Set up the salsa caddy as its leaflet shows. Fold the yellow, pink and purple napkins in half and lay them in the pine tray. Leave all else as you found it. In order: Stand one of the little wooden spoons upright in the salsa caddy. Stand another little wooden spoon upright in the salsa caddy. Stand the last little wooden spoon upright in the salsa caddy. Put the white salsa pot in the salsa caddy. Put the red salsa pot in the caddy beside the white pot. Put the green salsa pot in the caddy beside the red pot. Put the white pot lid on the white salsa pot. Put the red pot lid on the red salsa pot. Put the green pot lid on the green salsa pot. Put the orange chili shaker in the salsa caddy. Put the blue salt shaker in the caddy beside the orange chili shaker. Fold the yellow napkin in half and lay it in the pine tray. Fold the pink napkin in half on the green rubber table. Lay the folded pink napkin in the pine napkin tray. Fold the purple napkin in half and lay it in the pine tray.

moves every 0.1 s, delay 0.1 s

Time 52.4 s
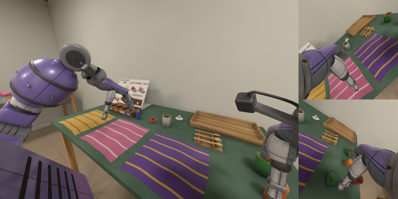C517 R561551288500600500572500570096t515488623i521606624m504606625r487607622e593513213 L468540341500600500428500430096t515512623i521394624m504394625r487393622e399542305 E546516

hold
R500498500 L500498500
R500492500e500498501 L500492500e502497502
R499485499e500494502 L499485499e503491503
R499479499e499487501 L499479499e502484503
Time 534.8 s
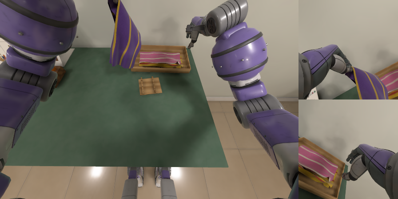C560 R546568370501595532504468595043t515518624i521576625m504576625r488576622e580571280 L471526355502584555497555416000t516461625i519447626m505452626r487453622e418552292 E500560

hold
hold
hold
hold
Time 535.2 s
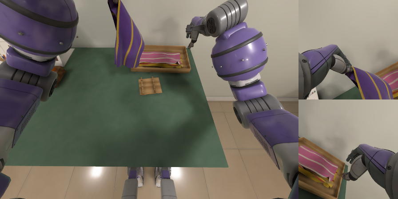C560 R546568370501595532504468595043t515518624i521576625m504576625r488576622e580571280 L471526355502584555497555416000t516461625i519447626m505452626r487453622e418552292 E500560

hold
hold
hold
hold
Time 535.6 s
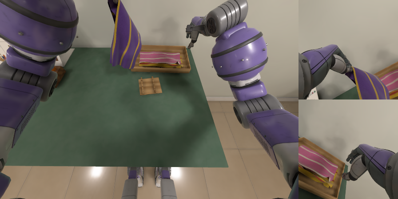C560 R546568370501595532504468595043t515518624i521576625m504576625r488576622e580571280 L471526355502584555497555416000t516461625i519447626m505452626r487453622e418552292 E500560

hold
hold
hold
hold
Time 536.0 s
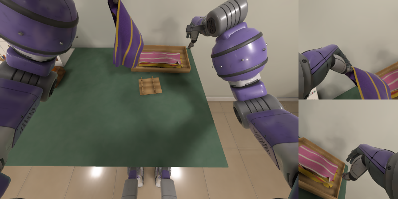C560 R546568370501595532504468595043t515518624i521576625m504576625r488576622e580571280 L471526355502584555497555416000t516461625i519447626m505452626r487453622e418552292 E500560

hold
hold
hold
hold
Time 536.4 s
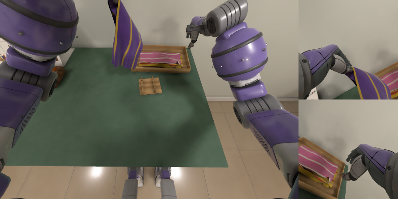C560 R546568370501595532504468595043t515518624i521576625m504576625r488576622e580571280 L471526355502584555497555416000t516461625i519447626m505452626r487453622e418552292 E500560

hold
hold
hold
hold
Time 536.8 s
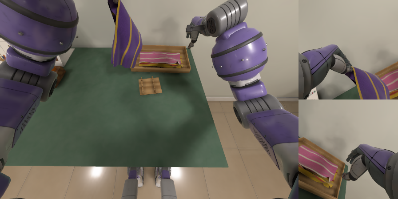C560 R546568370501595532504468595043t515518624i521576625m504576625r488576622e580571280 L471526355502584555497555416000t516461625i519447626m505452626r487453622e418552292 E500560

hold
hold
hold
hold
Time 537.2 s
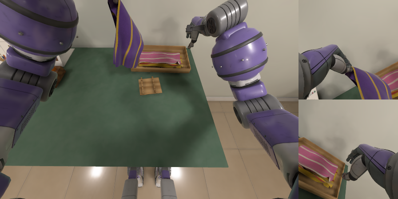C560 R546568370501595532504468595043t515518624i521576625m504576625r488576622e580571280 L471526355502584555497555416000t516461625i519447626m505452626r487453622e418552292 E500560

hold
hold
hold
hold
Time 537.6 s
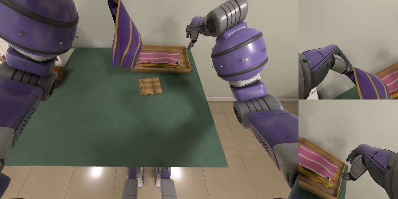C560 R546568370501595532504468595043t515518624i521576625m504576625r488576622e580571280 L471526355502584555497555416000t516461625i519447626m505452626r487453622e418552292 E500560

hold
hold
hold
hold
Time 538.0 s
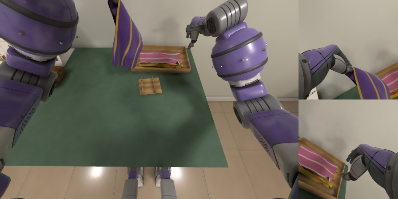C560 R546568370501595532504468595043t515518624i521576625m504576625r488576622e580571280 L471526355502584555497555416000t516461625i519447626m505452626r487453622e418552292 E500560

hold
hold
hold
hold
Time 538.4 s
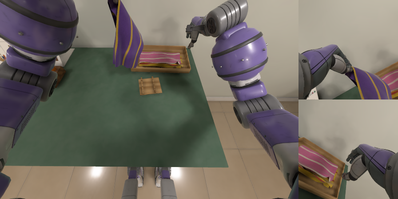C560 R546568370501595532504468595043t515518624i521576625m504576625r488576622e580571280 L471526355502584555497555416000t516461625i519447626m505452626r487453622e418552292 E500560

hold
hold
hold
hold
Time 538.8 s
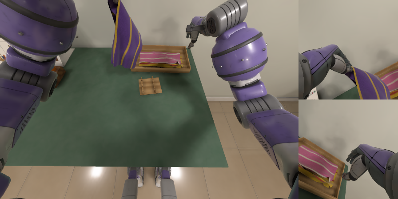C560 R546568370501595532504468595043t515518624i521576625m504576625r488576622e580571280 L471526355502584555497555416000t516461625i519447626m505452626r487453622e418552292 E500560

hold
hold
hold
hold
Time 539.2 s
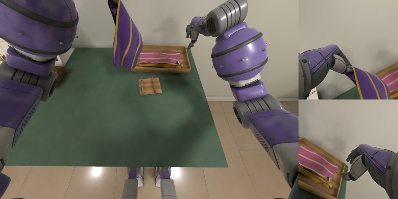C560 R546568370501595532504468595043t515518624i521576625m504576625r488576622e580571280 L471526355502584555497555416000t516461625i519447626m505452626r487453622e418552292 E500560

hold
hold
hold
hold
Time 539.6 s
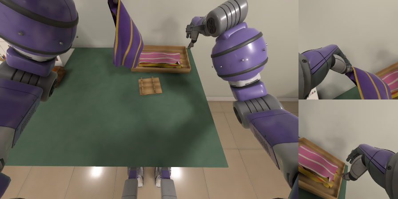C560 R546568370501595532504468595043t515518624i521576625m504576625r488576622e580571280 L471526355502584555497555416000t516461625i519447626m505452626r487453622e418552292 E500560

hold
hold
hold
hold
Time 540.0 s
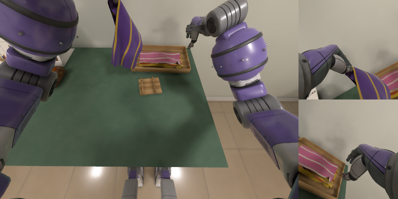C560 R546568370501595532504468595043t515518624i521576625m504576625r488576622e580571280 L471526355502584555497555416000t516461625i519447626m505452626r487453622e418552292 E500560

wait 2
R498498499500501502500t500495500i500505500m500505500r500505500 L501498501500500502500
R497496497501502504500t500490500i500510500m500511500r500511500 L503495503500501504500
R495495495502502506500t500485500i500515500m500515500r500515500 L504493506501502505500
R494493494502503508500t500483500i500517500m500517500r500516500 L505492507501502507500
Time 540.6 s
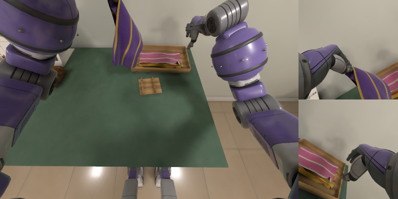C560 R545567369499595532506468595053t515513624i521581625m504581625r488581622e580572279 L471525355500584555495555416000t517460625i519447626m505452626r487453622e419550293 E500560

R493492493502504509500t500482500i500514501m500517500r500516500 L505491508501502508500
R492492493502504509500t500485499i500514499m500515500r500514500 L506490508502503508500
R492492492503504509500r500509500 L506490508502503508500
R492492492503504509500 L506489509502502508500
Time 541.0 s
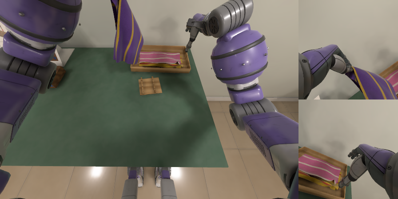C560 R541564367489593536515466593096t515491624i521602625m504603626r488603622e578574278 L473521359493582556486555418000t517460625i518447626m505452626r487453622e421546296 E500560

R492491492503504510500 L506489509502503508500
R492491493503504510500 L506490508502503508500
R492491492502504510500 L506490508501503509500
R492492492502504509500 L506490509501503509500
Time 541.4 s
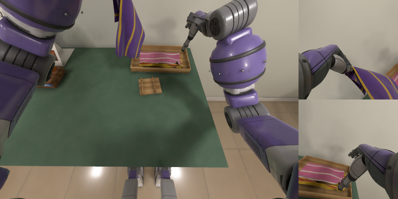C560 R537559363477588542527465590096t515488623i521604625m504607626r488607622e574578277 L476516363484579559475555420000t517460625i518447626m505452626r487453622e424539298 E500560

R492491492503504509500 L506489509502503508500
R492492493503504510500e493505497 L506490508502503508500
R491492493503504510500e493505498 L506490508502502508500
R491491492503505509500 L506489509502503509500
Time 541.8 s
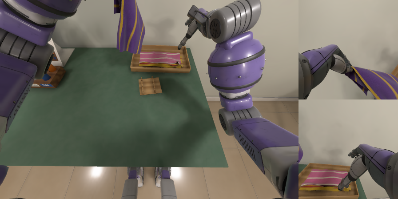C560 R534556360468583546536466587096t515488623i521604625m504607626r488607622e572580276 L478512367477576561466552422000t517460625i518447626m505452626r487453622e425535300 E500560

R492492492502504509500 L506490509501503509500
R491492492502504510500 L505490508501503508500
R492492492503504510500 L506490508502503508500
R491492492503504510500 L506490509502503508500
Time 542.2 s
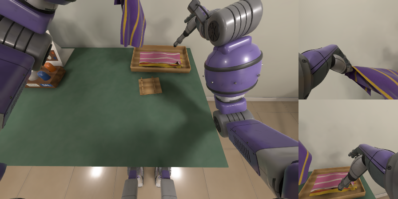C560 R529552357459575552548469582096t515488623i521604625m504607626r488607622e566584274 L480507371469571564455548425000t517460625i518447626m505452626r487453622e429529301 E500560

R491492493503504509500 L505490508502502508500
R491492493503504509500 L505490508502503509500
R491492492503504510500e495502498 L506489509502503509500
R492492492503504510500e501500499 L506490509501503508500
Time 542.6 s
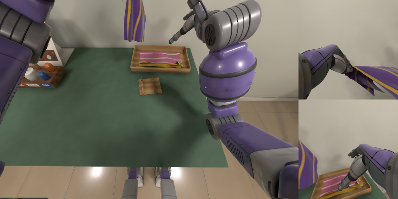C560 R525548354452566558557473578096t515488623i521604625m504607626r488607622e561586273 L482502375463564567446544428000t517460625i518447626m505452626r487453622e432524302 E500560

R492492492502504509500e498501500 L506491508501503508500
R491492492502504509500e497500500 L506491508502503508500
R491492493503504509500e498500500 L505491508502502508500
R492493493503504508500e498501500 L504491507502502507500
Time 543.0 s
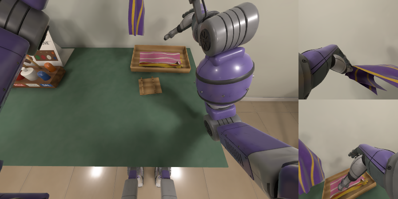C560 R522544351448557563564478574096t515488623i521604625m504607626r488607622e561586273 L485498378459559569439539431000t517460625i518447626m505452626r487453622e434520303 E500560

R494495495502503507500e499500501 L504493506501502506500
R496496496501502505500e501499501 L503495504501502504500
R498498498 L502497502
L500499501500500501500
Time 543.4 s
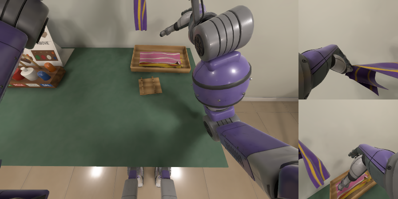C560 R519541348445550567570483570096t515488623i521604625m504607626r488607622e560586273 L486495381456554572434534433000t517460625i518447626m505452626r487453622e436517303 E500560

hold
hold
hold
hold
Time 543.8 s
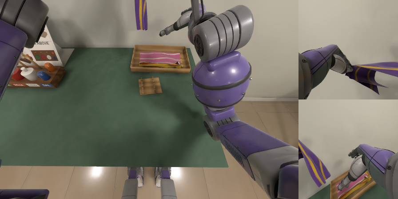C560 R519541348445550567570483570096t515488623i521604625m504607626r488607622e560586274 L486494381455554571434534433000t517460625i518447626m505452626r487453622e437517303 E500560

hold
hold
hold
hold
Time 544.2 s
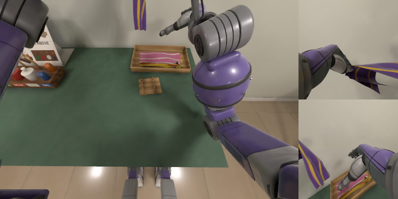C560 R519541348445550567570483570096t515488623i521604625m504607626r488607622e560586274 L486495381455554571434534433000t517460625i518447626m505452626r487453622e437517303 E500560

hold
hold
hold
hold
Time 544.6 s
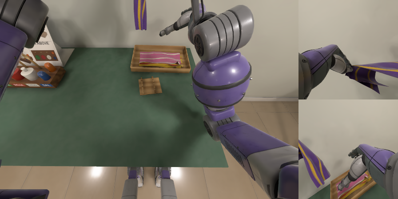C560 R519541348445550567570483570096t515488623i521604625m504607626r488607622e560586274 L486495381455554571434534433000t517460625i518447626m505452626r487453622e437517303 E500560

hold
hold
hold
hold
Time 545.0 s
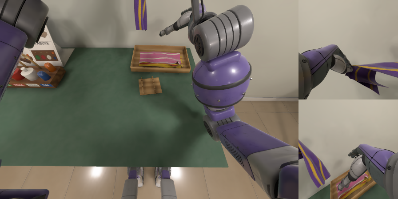C560 R519541348445550567570483570096t515488623i521604625m504607626r488607622e560586274 L486495381455554571434534433000t517460625i518447626m505452626r487453622e437517303 E500560

hold
hold
hold
hold
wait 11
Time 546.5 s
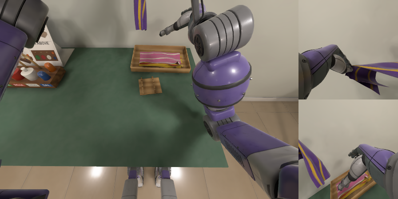C560 R519541348445550567570483570096t515488623i521604625m504607626r488607622e560586274 L486495381455554571434534433000t517460625i518447626m505452626r487453622e437517303 E500560

hold
hold
hold
hold
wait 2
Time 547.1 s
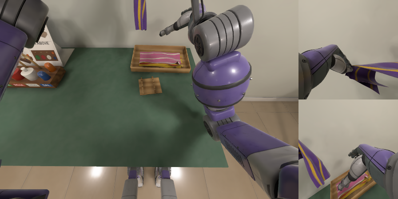C560 R519541348445550567570483570096t515488623i521604625m504607626r488607622e560586274 L486495381455554571434534433000t517460625i518447626m505452626r487453622e437517303 E500560

hold
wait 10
R496500501500501501500t500508502i500497501m500496500r500497500e500499502 L501500500500499500500
R492500501501503502500t500510502i500491501m500491500r500491500e500497504 L502500500500497500500
R488501502501504502500i500489501m500489500r500489499e498496506 L503500500500495500500
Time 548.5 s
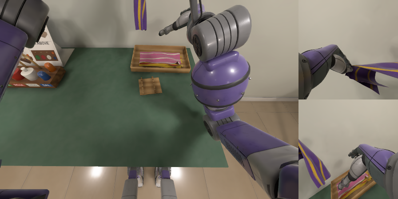C560 R517541349446548569571484568092t515494624i521600626m504602626r488602622e560585274 L487495381454554570435534432000t517460625i518447626m505452626r487453622e438516303 E500560

R486502503501505502500t500505500i500493499m500490500r500490499e493496506 L503500500500494500500
R484501504501506503500i500497498m500496500r500496500e491495508 L504500500500494500500
R483501505501507503500t500503500i500501499m500497500r500498500e492493510 L504500500500493500500
R484502505501507503500i500501500e494491511 L504500500500492500500
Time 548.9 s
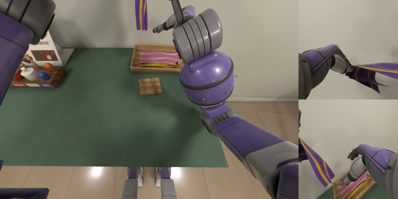C560 R511542351450545574578485561078t515499625i521592625m504594626r488594622e557583278 L488495381447554566442534426000t517460625i518447626m505452626r487453622e442515303 E500560

R486502505501507503500t500510501i500495501m500496500e494491511 L504500501500493500500
R486501506501507504500t500500499i500499500m500500499e489493509 L503500501500493500500
R486501506500507504500t500507500i500496500m500498499 L502500500500492500500
R487501505500506503500t500496499i500502499m500501500 L502499500500492500500
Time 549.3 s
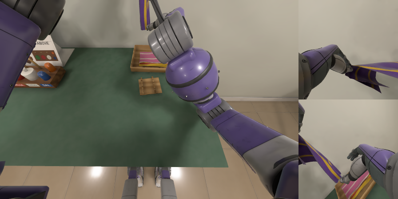C560 R505542353456542579584489552071t515504625i521590626m504591625r488593621e552580282 L489495381440554559451534420000t517460625i518447626m505452626r487453622e448512303 E500560

R488501505501506503500t500497500 L502500500500493500500
R489501505502507503500 L502500501500493500500
R490500506501507503500 L502500501500494500500
R491500507500505502500 L501500500500496501500
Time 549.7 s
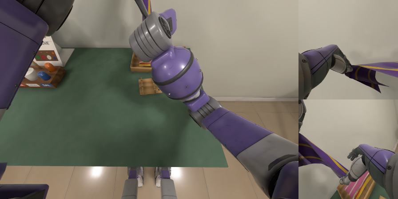C560 R500543356462539584590492544075t515501625i521591625m504592625r488593621e544579283 L489495381434554552460533415000t517460625i518447626m505452626r487453622e453510303 E500560

R492500508500503501500
R494501510501502501500
R495500512501502501500
R496500512500502501500
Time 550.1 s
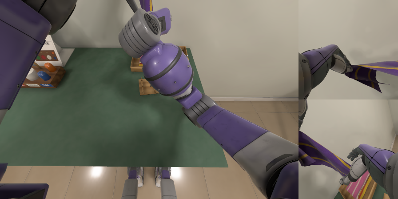C560 R498543359465538586591494540075t515501625i521592625m504592625r488593621e541578284 L489495381433554552460533414000t517460625i518447626m505452626r487453622e454510303 E500560

R496500511500502501500
R498500510e498495504
R499500507500501501500e500496504
R500500504
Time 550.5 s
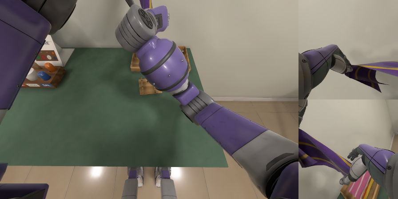C560 R497543364467538587592495538075t515501625i521592625m504592625r488593621e539576286 L489495381433554552460533414000t517460625i518447626m505452626r487453622e454510303 E500560

hold
hold
hold
hold
hold
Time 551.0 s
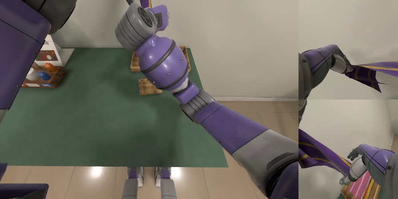C560 R497542365467537587592495538075t515501625i521592625m504592625r488593621e539575286 L489495381434554552460533414000t517460625i518447626m505452626r487453622e454510303 E500560

hold
Rt500504500i500494500m500495500r500494500
hold
Rt500504500i500494500m500495500r500495500
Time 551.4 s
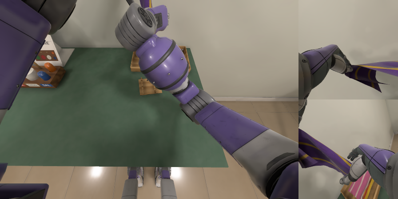C560 R497543364467537587592495538068t515504625i521587625m504588625r488588621e539576286 L489495381434554552460533414000t517460625i518447626m505452626r487453622e454510303 E500560

Rt500504500i500494500m500495500r500495500
Rt500504500i500494500m500495500r500495500
Rt500504500i500495500m500495500r500495500
Rt500504500i500495500m500495500r500495500
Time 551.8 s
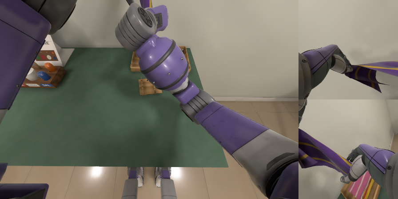C560 R497543364467537587592495538059t515508625i521581625m504583625r488583621e539576286 L489495381434554552460533414000t517460625i518447626m505452626r487453622e454510303 E500560

Rt500504500i500495500m500495500r500495500
Rt500504500i500495500m500495500r500495500
Rt500504500i500495500m500495500r500495500
Rt500504500i500496500m500495500r500495500
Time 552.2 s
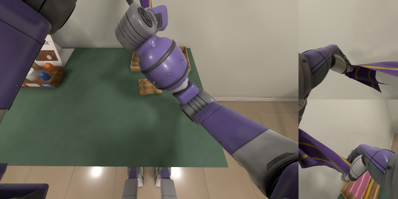C560 R497543364467537587592495538048t515513625i521575625m504577625r488577621e539576286 L489495381434554552460533414000t517460625i518447626m505452626r487453622e454510303 E500560

Rt500505500i500496500m500495500r500495500
Rt500505500i500496500m500495500r500495500
Rt500505500i500496500m500495500r500495500
Rt500505500i500496500m500495500r500495500
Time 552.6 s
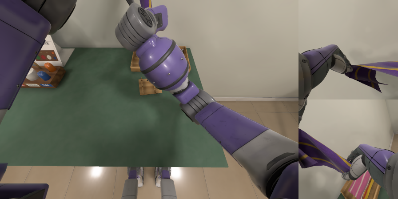C560 R497543364467537587592495538035t515519625i521569625m504570625r488570621e539576286 L489495381434554552460533414000t517460625i518447626m505452626r487453622e454510303 E500560

Rt500505500i500496500m500495500r500495500
Rt500505500i500496500m500495500r500496500
Rt500506500i500496500m500495500r500495500
Rt500506500i500496500m500495500r500496500
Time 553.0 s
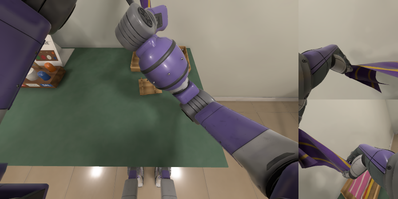C560 R497543364467537587592495538023t515525625i521564625m504563626r488564621e539576286 L489495381434554552460533414000t517460625i518447626m505452626r487453622e454510303 E500560

Rt500506500i500496500m500495500r500495500
Rt500506500i500495500m500495500r500495500
Rt500506500i500495500m500495500r500495500
Rt500506500i500495500m500494500r500495500
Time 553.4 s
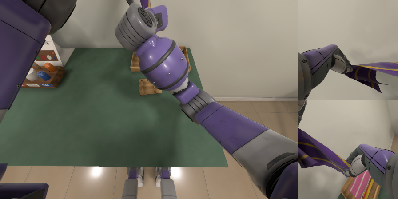C560 R497543364467537587592495538012t515532625i521559625m504558626r488558622e539576286 L489495381434554552460533414000t517460625i518447626m505452626r487453622e454510303 E500560

Rt500506500i500495500m500494500r500495500
Rt500506500i500495500m500494500r500495500
Rt500506500i500495500m500494500r500495500
Rt500506499i500494499m500495499r500495500
